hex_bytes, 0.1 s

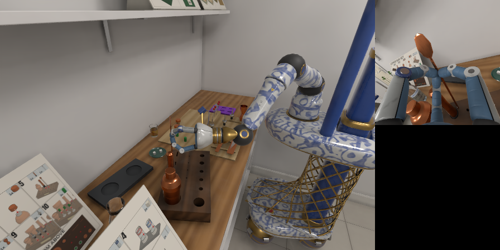R -65 384 598, -100 4 4, 5 87 49, 2, tips 0 -8 133, 9 5 133, -8 2 133. Base. Camera 616, -1 49 87, 100 1 0

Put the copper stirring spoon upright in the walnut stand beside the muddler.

7FB80F7FB800800800FFF800800800800800800800800800800800800
